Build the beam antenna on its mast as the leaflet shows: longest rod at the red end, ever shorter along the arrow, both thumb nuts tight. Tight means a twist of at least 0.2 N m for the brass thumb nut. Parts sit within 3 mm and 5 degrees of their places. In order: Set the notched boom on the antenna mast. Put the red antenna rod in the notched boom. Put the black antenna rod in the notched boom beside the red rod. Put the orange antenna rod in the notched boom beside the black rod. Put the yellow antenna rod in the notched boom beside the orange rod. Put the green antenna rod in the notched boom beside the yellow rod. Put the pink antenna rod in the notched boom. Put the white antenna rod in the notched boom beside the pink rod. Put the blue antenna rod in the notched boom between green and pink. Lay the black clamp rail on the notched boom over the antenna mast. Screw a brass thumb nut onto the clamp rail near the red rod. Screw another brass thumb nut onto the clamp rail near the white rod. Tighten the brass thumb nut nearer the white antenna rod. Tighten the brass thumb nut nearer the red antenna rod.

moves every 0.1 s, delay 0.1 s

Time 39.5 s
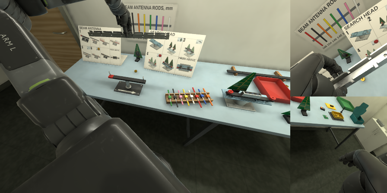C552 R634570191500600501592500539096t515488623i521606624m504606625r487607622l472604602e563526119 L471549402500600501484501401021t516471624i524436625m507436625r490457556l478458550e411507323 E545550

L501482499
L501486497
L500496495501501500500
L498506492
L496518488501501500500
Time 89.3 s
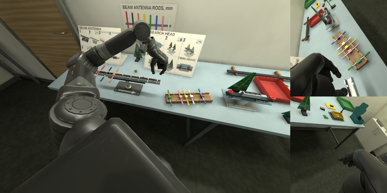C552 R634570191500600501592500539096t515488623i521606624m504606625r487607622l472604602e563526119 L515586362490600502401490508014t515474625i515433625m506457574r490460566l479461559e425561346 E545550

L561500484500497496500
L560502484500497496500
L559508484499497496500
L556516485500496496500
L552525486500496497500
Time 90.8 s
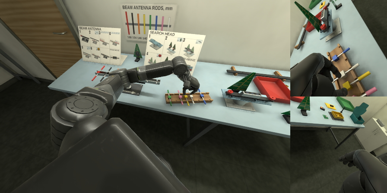C552 R634570191500600501592500539096t515488623i521606624m504606625r487607622l472604602e562526119 L562618349500600500400500499014t515474625i515433625m506457574r490460566l479461559e462583348 E545550

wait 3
L499499501
L498499501
L498500501e497496502
L498500501
hold
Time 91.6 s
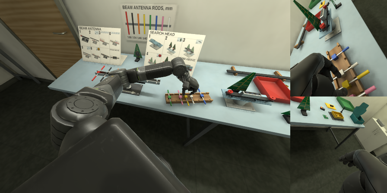C552 R634570191500600501592500539096t515488623i521606624m504606625r487607622l472604602e562526119 L562619349500600500400500499014t515474625i515433625m506457574r490460566l479461559e461583348 E545550

hold
hold
L500506501t500497499
L500512501500499500500t500493498i500504499m500500499r500500499
L499516501t500498500i500501500m500500501r500500501
L499514501t500498500i500502500m500499500r501500500
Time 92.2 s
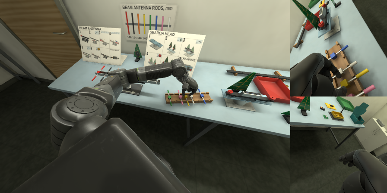C552 R634570191500600501592500539096t515488623i521606624m504606625r487607622l472604602e562526119 L562621349500600500400500498008t515469623i516435625m506457573r490460566l479461559e461583348 E545550

Lt501494499i501506499m500500498r500500498l500500499
L500504501t500501500i499500500m499500500r499500500l500500501
Lt500499500i500501500m500500501r499500500l500500501
Lt499504501i499498501r500500501
Lt500502501
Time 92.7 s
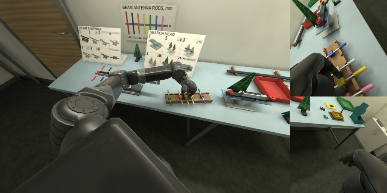C552 R634570191500600501592500539096t515488623i521606624m504606625r487607622l472604602e562526119 L562625349500600500400500498007t515469624i516436625m506457574r489460566l479461560e461585347 E545550

hold
hold
Li500501500
Lt500494500i501506500
hold
Lt500494500i501507500
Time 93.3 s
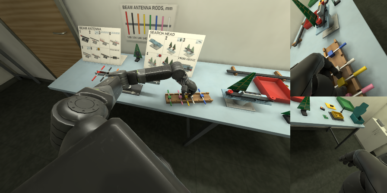C552 R634570191500600501592500539096t515488623i521606624m504606625r487607622l472604602e562526119 L562625349500600500400500498006t515468625i515438626m507456574r490460566l479461560e461585347 E545550

Lt500496498i500505498
Lt501490496i501510496m500500498r500500498l500500498
Lt501485494i502515494m500500497r500500497l501500497
L499495501t501484495m500500497
L500486500m500500497r500500497l501499497
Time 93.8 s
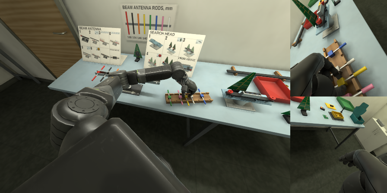C552 R634570191500600501592500539096t515488623i521606624m504606625r487607622l472604602e562526119 L562625349500600500400500498004t515467624i515439625m507456572r490460564l479461558e460585347 E545550

L499473501m500500497r500500497
L498463501m500500497l500500498
L494454503m500500497r500500497l500500498
L488449504500501500500
L478447507499502500500m500500497r500499497l500499498
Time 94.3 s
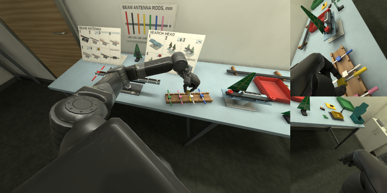C552 R634570191500600501592500539096t515488623i521606624m504606625r487607622l472604602e562526119 L560610350500600500400500498004t515467624i515439625m507456568r490460560l479460554e461580349 E545550

L468449510499503500500
L458458513499503500500m500500497r500499498l500499498
L451468515500504500500
L445479516500504501500
L443488517500504501500t502485495m500499499r500499499l500499499
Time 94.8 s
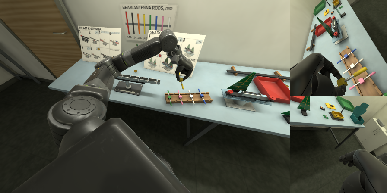C552 R634570191500600501592500539096t515488623i521606624m504606625r487607622l472604602e562526119 L543590355501600500400501503004t515467624i515439625m507456564r490459557l478459551e449571351 E545550

L441494517499504501500
L441498517499504500500
L441500517499505500500
L441500518500505500500
L442500518500504501500
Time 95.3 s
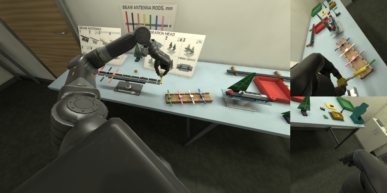C552 R634570191500600501592500539096t515488623i521606624m504606625r487607622l472604602e563526119 L515587362500600500401500510005t515467624i515439625m507455563r490458556l478458551e424563346 E545550

L442500518500504501500
L442500517499504501500
L441500518499504500500
L442500518500504500500
L443500517500504500500e479473477
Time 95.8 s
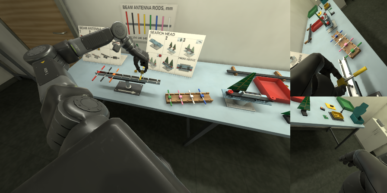C552 R634570191500600501592500539096t515488623i521606624m504606625r487607622l472604602e563526119 L488587370500600500401500516005t515467624i515439625m507455563r490458556l478458551e405548334 E545550

L446500516500505501500e485480481
L450499515500504500500e488487484
L455502514500504501500e492488488
L461502512
L468508509499502501500
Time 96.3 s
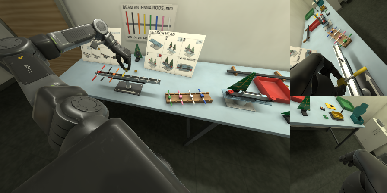C552 R634570191500600501592500539096t515488623i521606624m504606625r487607622l472604602e563526119 L464588377501600501403501523005t515467624i515439625m507455563r490458556l478458551e397538325 E545550

L479516506499502501500
L488520504
L495520503
L499514501
hold
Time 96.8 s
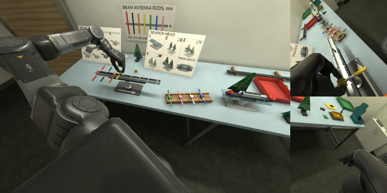C552 R634570191500600501592500539096t515488623i521606624m504606625r487607622l472604602e563526119 L455595380500600499403500525005t515467624i515439625m507455563r490458556l478458551e397537324 E545550

hold
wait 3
L502500501
L503500501
hold
hold
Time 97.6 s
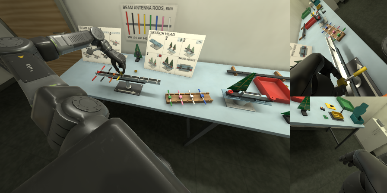C552 R634570191500600501592500539096t515488623i521606624m504606625r487607622l472604602e563526119 L456596380500600500403500525005t515467624i515439625m507455563r490458556l478458551e397537324 E545550

hold
hold
L501502500501499500500
L501504500
L501505500
L501505500
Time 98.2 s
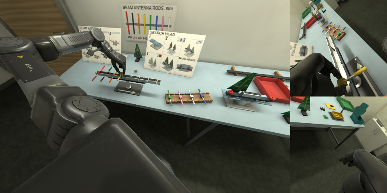C552 R634570191500600501592500539096t515488623i521606624m504606625r487607622l472604602e563526119 L456598380500600501403500524005t515467624i515439625m507455563r490458556l478458551e397537323 E545550

L501506500
L501507500
L502507500
L502506500
L501506500
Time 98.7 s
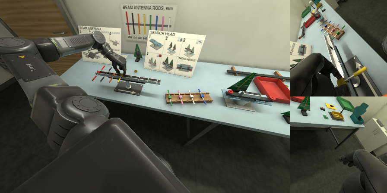C552 R634570191500600501592500539096t515488623i521606624m504606625r487607622l472604602e563526119 L456601379500600501403500524005t515467624i515439625m507455563r490458556l478458551e397537324 E545550

L501506500
hold
L501502501
hold
hold
